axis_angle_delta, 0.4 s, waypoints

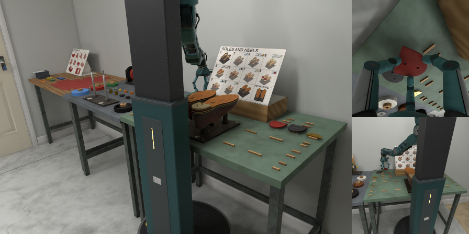R 591 251 62, -14 -5 -99, -97 -19 15, 56, tips 0 -32 152, 33 19 152, -34 19 152. Base. Camera -915 -755 553, 72 60 -35, 62 -78 -6

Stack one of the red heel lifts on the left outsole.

position: 0.1 0.7 0.1; rotation: 0.78 -0.59 -0.21 0.1; gripper: 4.1; thumb: 0.0 0.9 -0.3; index: -1.2 -0.7 -0.3; middle: 1.3 -0.7 -0.3
base: 0.0 0.0 0.0
